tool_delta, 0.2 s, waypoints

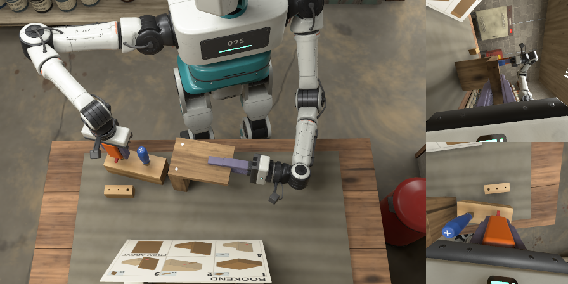R -334 1264 513, 0 100 0, -96 -1 27, 42. L -42 1239 467, -98 0 18, 0 -100 0, 20. Base. Camera 1401, -3 92 40, 100 3 0

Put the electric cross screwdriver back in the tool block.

R500500507500500500533 L500501501499500500480 B500500500
